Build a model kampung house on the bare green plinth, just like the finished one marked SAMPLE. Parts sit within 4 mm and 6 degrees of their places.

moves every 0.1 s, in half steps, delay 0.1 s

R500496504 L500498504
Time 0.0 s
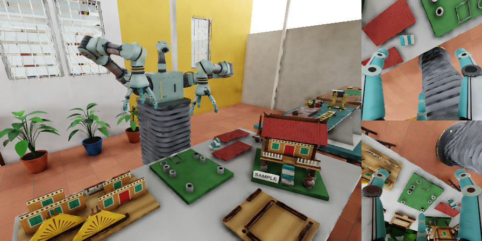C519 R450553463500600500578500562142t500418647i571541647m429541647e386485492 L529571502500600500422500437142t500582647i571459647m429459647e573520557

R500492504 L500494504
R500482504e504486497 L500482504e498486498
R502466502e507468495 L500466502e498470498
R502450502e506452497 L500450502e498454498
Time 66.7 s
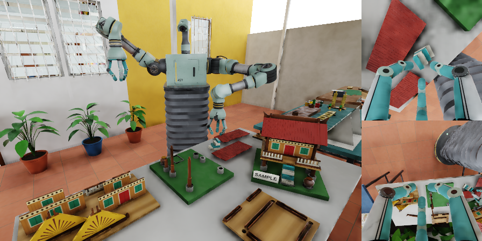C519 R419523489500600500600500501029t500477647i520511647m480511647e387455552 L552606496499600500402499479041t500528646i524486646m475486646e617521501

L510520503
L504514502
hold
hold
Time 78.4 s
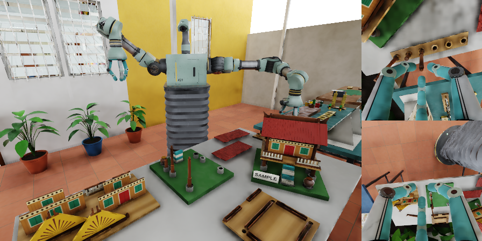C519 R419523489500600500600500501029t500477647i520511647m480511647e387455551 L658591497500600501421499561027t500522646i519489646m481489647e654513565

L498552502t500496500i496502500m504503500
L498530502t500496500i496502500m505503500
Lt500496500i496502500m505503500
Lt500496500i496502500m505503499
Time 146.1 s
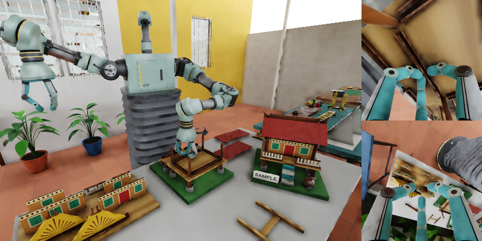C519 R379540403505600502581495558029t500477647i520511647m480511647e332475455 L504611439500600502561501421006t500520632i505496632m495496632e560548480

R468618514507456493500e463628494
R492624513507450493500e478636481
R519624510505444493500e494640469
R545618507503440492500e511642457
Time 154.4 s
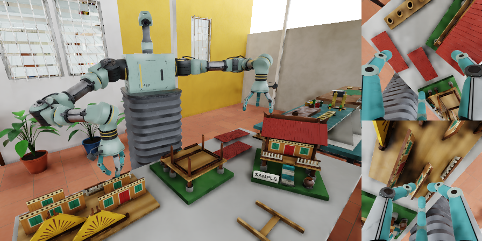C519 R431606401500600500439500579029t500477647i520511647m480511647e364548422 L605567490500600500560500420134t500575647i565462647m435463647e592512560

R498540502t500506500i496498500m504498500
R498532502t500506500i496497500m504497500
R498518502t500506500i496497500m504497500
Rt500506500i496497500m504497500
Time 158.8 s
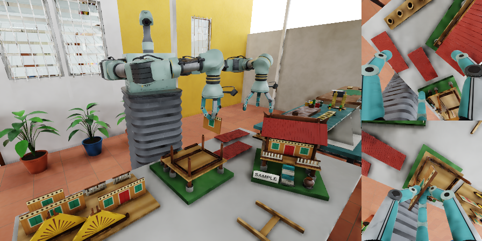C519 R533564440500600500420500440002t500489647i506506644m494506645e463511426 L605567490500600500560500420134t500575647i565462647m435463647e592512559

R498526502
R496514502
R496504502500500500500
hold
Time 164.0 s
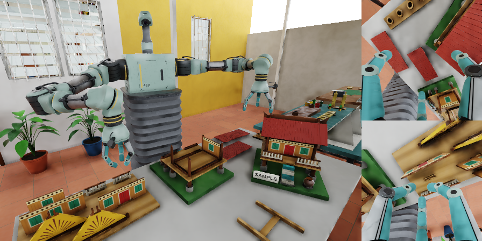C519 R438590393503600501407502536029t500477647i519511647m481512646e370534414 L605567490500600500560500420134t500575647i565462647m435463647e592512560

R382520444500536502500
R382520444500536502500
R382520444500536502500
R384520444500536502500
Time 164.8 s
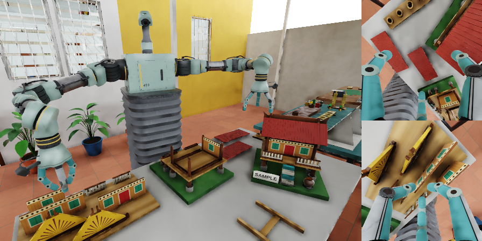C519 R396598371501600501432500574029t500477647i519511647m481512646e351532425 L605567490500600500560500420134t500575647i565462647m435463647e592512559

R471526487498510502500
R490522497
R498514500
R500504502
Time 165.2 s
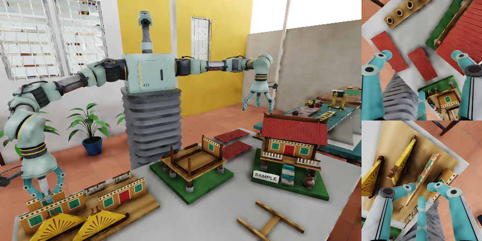C519 R389603368500600500439500579029t500477647i519511647m481512646e350534426 L605567490500600500560500420134t500575647i565462647m435463647e592512559

hold
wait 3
R500498502
R502498502
hold
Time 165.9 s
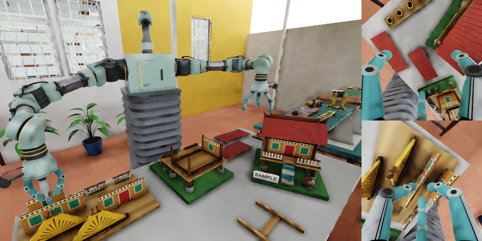C519 R389604368500600500439500579029t500477647i519511647m481512646e350534426 L605567490500600500560500420134t500575647i565462647m435463647e592512559

hold
hold
R501506506
R503516508502500498500
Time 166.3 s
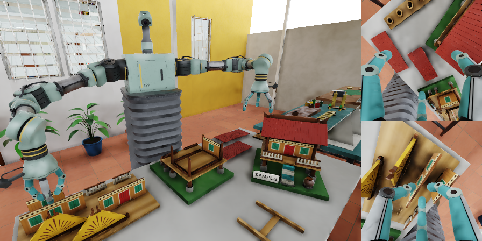C519 R389604368500600500439500579029t500477647i519511647m481512646e350535426 L605567490500600500560500420134t500575647i565462647m435463647e592512559

R505530509
R503538506t500504500i496498500m503498500
R502538504t500505500i495497500
R500530504t500505500m504497500
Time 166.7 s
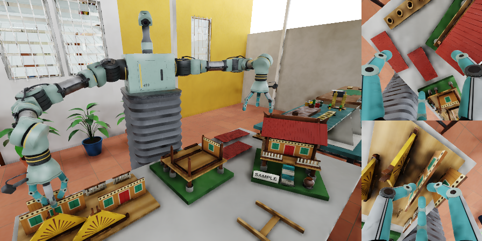C519 R390610369501600501439500579025t500479647i518510647m482511646e351537426 L605567490500600500560500420134t500575647i565462647m435463647e592512559

R500516502t500505500i495497500m504497500
Rt500505500i495497500m504498500
Rt500505500i495497500m504498500
Rt500505500i495497500m504498500
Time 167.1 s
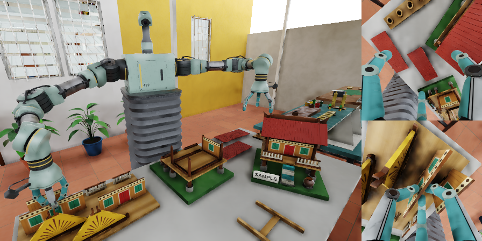C519 R390613369501600501439500579013t500486647i512507647m486508646e352539426 L605567490500600500560500420134t500575647i565462647m435463647e592512559

Rt500500499i495497499m504497500
R498498502t500500499i494496499m504497500
Rt500502499i497498498m501499499
Rt500508497i493495495m506497496
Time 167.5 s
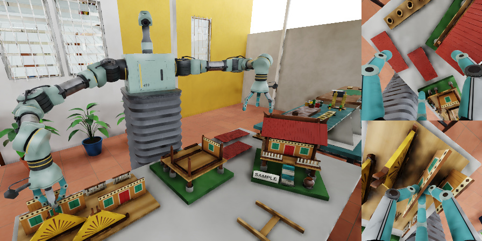C519 R390613369501600501439500579007t500486647i507505647m491506647e352539426 L605567490500600500560500420134t500575647i565462647m435463647e592512559

Rt500513494i488492491m511493492
R498494502t500515493i486490490m514491491
R498482502
R500464502m512492492
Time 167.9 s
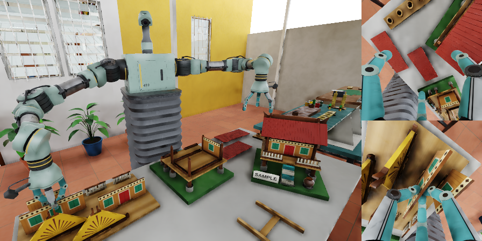C519 R390613369501600501439500579002t500488646i505505645m493505645e352539426 L605567490500600500560500420134t500575647i565462647m435463647e592512559

R507442505i487489491
R519426508i487490490
R546428518
R571438527
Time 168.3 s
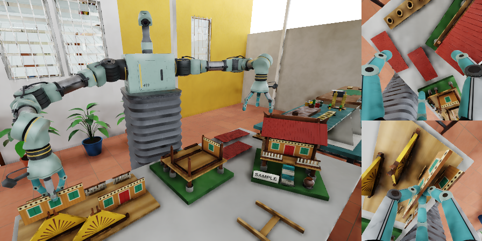C519 R392603369501600500439500579002t500488647i505505645m493505645e350535426 L605567490500600500560500420134t500575647i565462647m435463647e592512559

R596452536
R608460539
R614466542
R614466542e567514464
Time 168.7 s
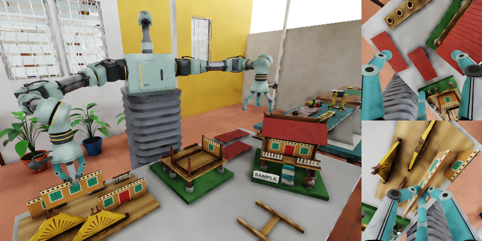C519 R410594376501600500439500579002t500488647i505505645m493505645e355533422 L605567490500600500560500420134t500575647i565462647m435463647e592512559

R614466542e573510462
R614466542500500500500e579508463
R614468542
R614466542
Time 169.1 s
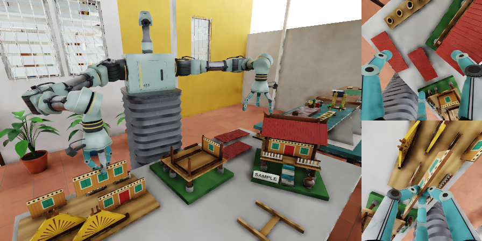C519 R431589383500600500439500579002t500488647i505505645m493505645e366534416 L605567490500600500560500420134t500575647i565462647m435463647e592512559

R614468542
R614466542
R612466540
R612466540e603480478
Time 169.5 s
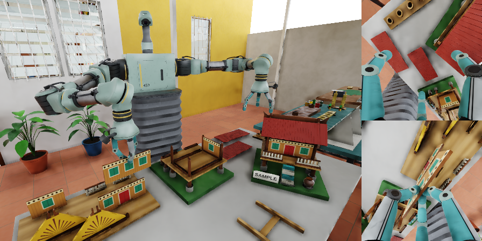C519 R453583390500600500439500579002t500488647i505505645m493505645e383534410 L605567490500600500560500420134t500575647i565462647m435463647e592512559

R612468542e607476483
R612466542
R612466542
R612466542
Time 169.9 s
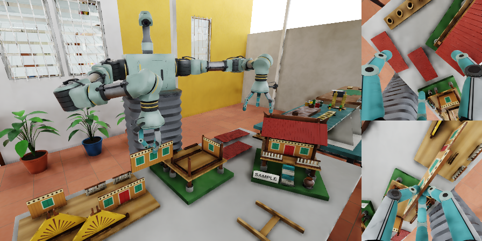C519 R474577398500600500439500579002t500488647i505505645m493505645e402530406 L605567490500600500560500420134t500575647i565462647m435463647e592512560

R612466542e618464508
R612466542
R612466542
R610468541500502498500
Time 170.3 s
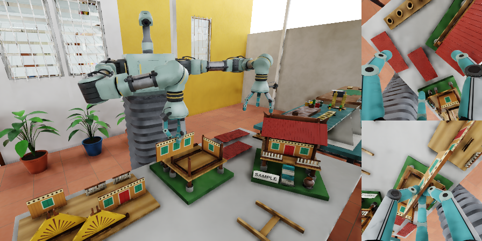C519 R496571405500600501439499579002t500488647i505505645m493505645e423523407 L605567490500600500560500420134t500575647i565462647m435463647e592512560

R608466541
R602468538
R587478534
R567490526
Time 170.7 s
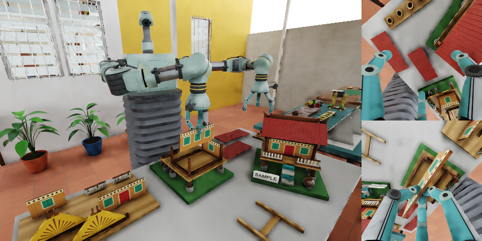C519 R516566412500600501439499580002t500488647i505505645m493505645e444518414 L605567490500600500560500420134t500575647i565462647m435463647e592512560

R541508515
R519518508
R504520502
R498512502
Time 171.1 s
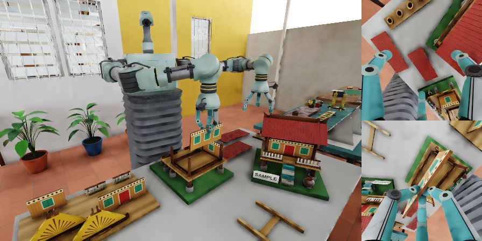C519 R524568415500600501439499580002t500488647i505505645m493505645e453517419 L605567490500600500560500420134t500575647i565462647m435463647e592512559

hold
hold
R496498502
hold
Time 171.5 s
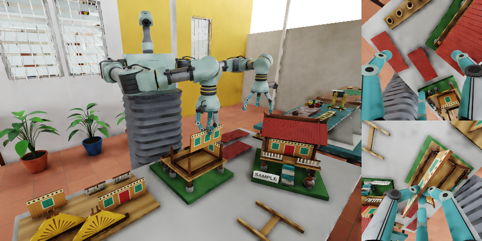C519 R524569415501600501439500580002t500488647i505505645m493505645e453519419 L605567490500600500560500420134t500575647i565462647m435463647e592512559

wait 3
R496496502
R494496501
hold
hold
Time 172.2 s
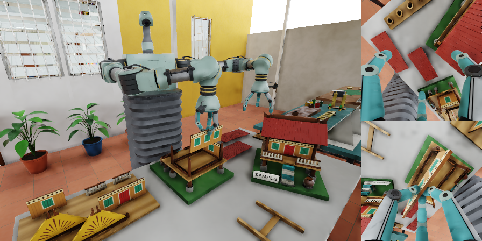C519 R524569415501600501439500580002t500488647i505505645m493505645e453519419 L605567490500600500560500420134t500575647i565462647m435463647e592512559

hold
R496504502492498497500
R498510502489498495500
R496520502489498495500
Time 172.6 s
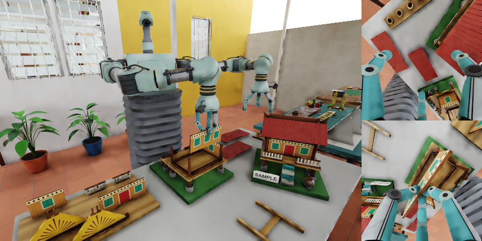C519 R524570415502600498439502579002t500488647i505505645m493505645e453519419 L605567490500600500560500420134t500575647i565462647m435463647e592512559

R496524502492498497500
R496532502
R498538502
R498554502e503528506
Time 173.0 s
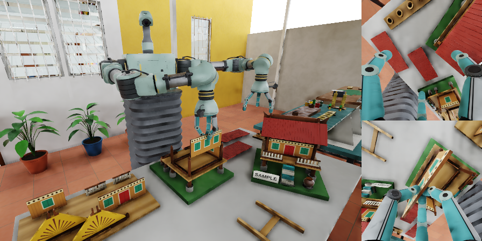C519 R524575414503600494438507578002t500488647i505505645m493505645e451522418 L605567490500600500560500420134t500575647i565462647m435463647e592512559

R496568502t500514492i488490491e501530506
R496568500e501534508
R492560497i488490491e501534508
R492552499
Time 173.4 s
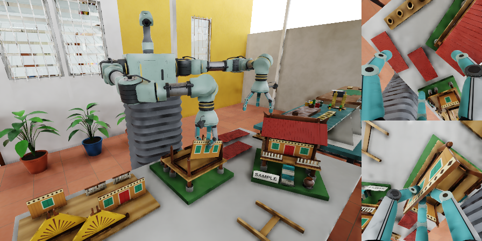C519 R524586415504600494438507578002t500489646i504505645m493505645e451527419 L605567490500600500560500420134t500575647i565462647m435463647e592512559

R494544499
R496532500
R496522502
Rt500513493
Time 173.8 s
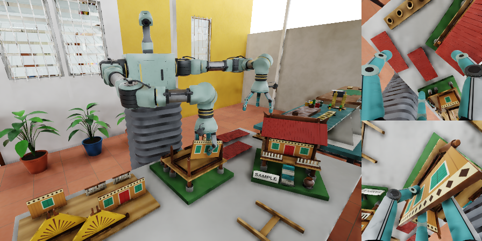C519 R524592414504600494438507578002t500489646i504505645m493505645e451532420 L605567490500600500560500420134t500575647i565462647m435463647e592512559

hold
hold
hold
hold
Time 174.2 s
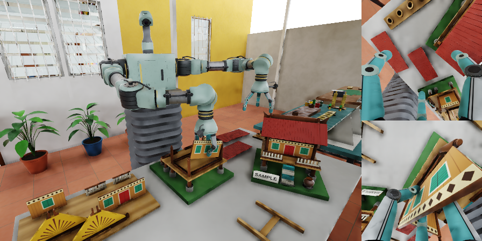C519 R524594415504600494438507578002t500489646i504505645m493505645e451533420 L605567490500600500560500420134t500575647i565462647m435463647e592512559

hold
hold
hold
R496492502
R496482502
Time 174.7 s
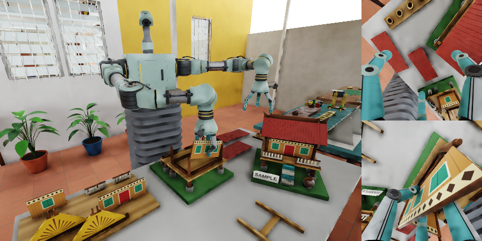C519 R524593415504600494438507578002t500489646i504505645m493505645e451533420 L605567490500600500560500420134t500575647i565462647m435463647e592512559

R496474500
R496474500
R496480502
R498486502
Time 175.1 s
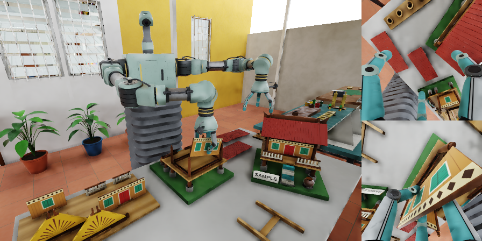C519 R524590414503600494438507578002t500489646i504505645m493505645e451530419 L605567490500600500560500420134t500575647i565462647m435463647e592512559

hold
hold
R496496502
hold
hold
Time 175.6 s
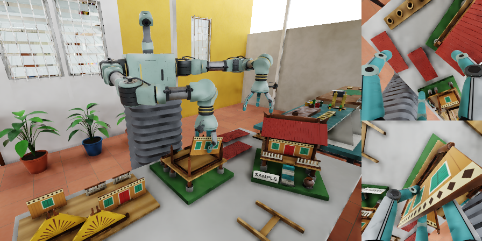C519 R524589414503600494438507578002t500489646i504505645m493505645e451529419 L605567490500600500560500420134t500575647i565462647m435463647e592512559

R496486502498500496500
R496474503497500494500
R496460503493500491500
R495456505491500491500
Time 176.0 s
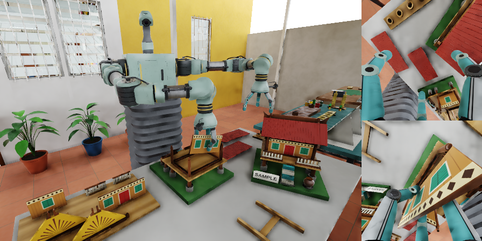C519 R523586414506600492438509578002t500489646i504505645m493505645e449529418 L605567490500600500560500420134t500575647i565462647m435463647e592512559

R493452505491502489500
R493452505491502489500
R493452505491500489500
R496454503493500491500
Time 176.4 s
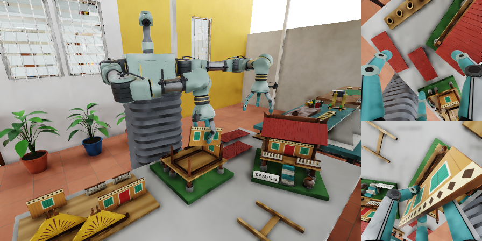C519 R523578415512598487440518578002t500489646i504505645m493505645e446525416 L605567490500600500560500420134t500575647i565462647m435463647e592512559

R496460503495500493500e491472493
R496468503495500493500e498476496
R496480503e498484498
R496486502e502494500
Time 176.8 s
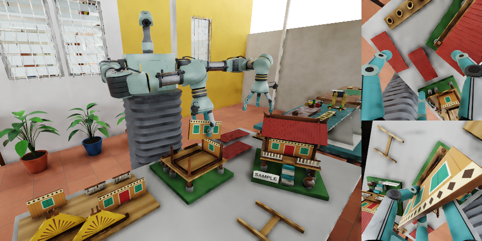C519 R523572415517597483441524577002t500489646i504505645m493505645e444521414 L605567490500600500560500420134t500575647i565462647m435463647e592512559

Re502496500
hold
hold
hold
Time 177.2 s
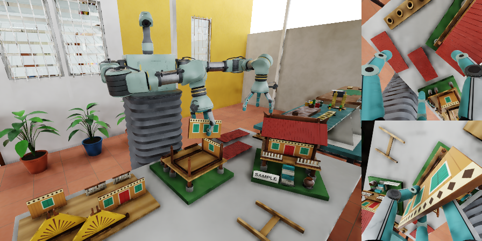C519 R523571415517597482441525577002t500489646i504505645m493505645e443520414 L605567490500600500560500420134t500575647i565462647m435463647e592513559

hold
R498504502504500497500
R500514500513498495500
R500524498523498493500
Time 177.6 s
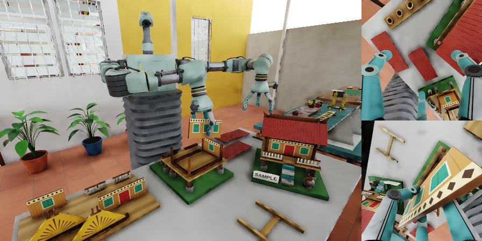C519 R523571416518597484441524577002t500489646i504505645m493505645e443520414 L605567490500600500560500420134t500575647i565462647m435463647e592513559

R502532496529496491500
R502534496529496489500
R502532496527496489500
R500524498523498493500
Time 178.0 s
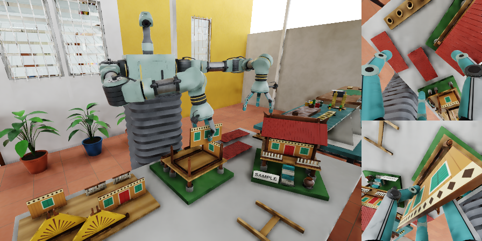C519 R524578415524597501440513579002t500489646i504505645m493505645e440527413 L605567490500600500560500420134t500575647i565462647m435463647e592513559

R500516500517500494500
R500508502511500495500
hold
hold
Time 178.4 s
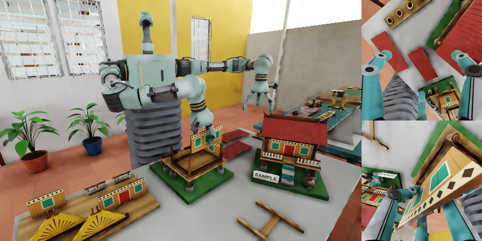C519 R525581415527596512440507580002t500489646i504505645m493505645e439533414 L605567490500600500560500420134t500575647i565462647m435463647e592513559

hold
R496504500500500500500
R494510499
R494516501
R496516502
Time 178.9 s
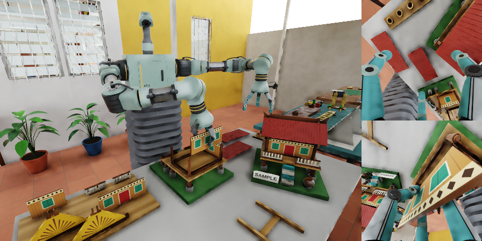C519 R525583415527595512440507580002t500489646i504505645m493505645e439534414 L605567490500600500560500420134t500575647i565462647m435463647e592513559

R496516502
R498516502
R498516502
R498516502
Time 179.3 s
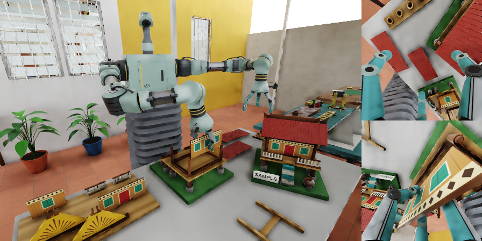C519 R525586415527595512440507580002t500489646i504505645m493505645e438536414 L605567490500600500560500420134t500575647i565462647m435463647e592513559

R496512502
R496508502
hold
hold
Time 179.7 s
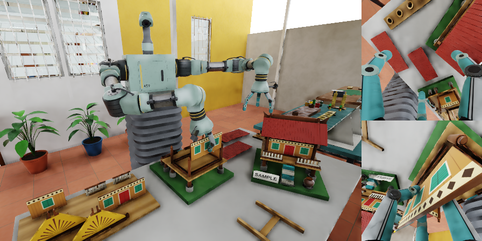C519 R525589415527595512440507580002t500489646i504505645m493505645e438538415 L605567490500600500560500420134t500575647i565462647m435463647e592513559

hold
R498512504500500502500
R498530504
R498550504
R496558502
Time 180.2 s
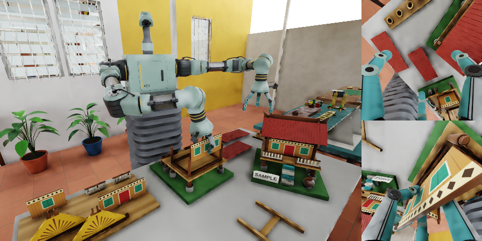C519 R525592415526596512440506580002t500489646i504505645m493505645e439539415 L605567490500600500560500420134t500575647i565462647m435463647e592513559

R496552502
R496538502500500500500
R496524502
R498518502
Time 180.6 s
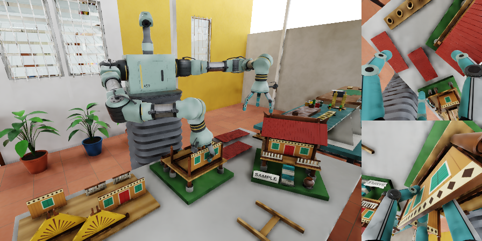C519 R524601415526596512440506580002t500489646i504505645m493505645e439544417 L605567490500600500560500420134t500575647i565462647m435463647e592513559

R498512502
R496510502
R496510502
hold
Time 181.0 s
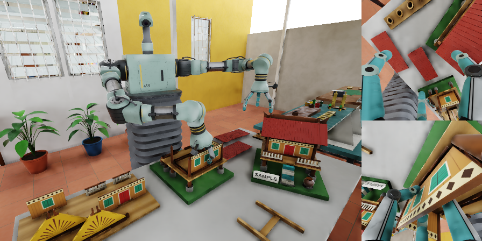C519 R525603415526596512440506580002t500489646i504505645m493505645e439545418 L605567490500600500560500420134t500575647i565462647m435463647e592513559

hold
R496502502
R496494502
R496490502
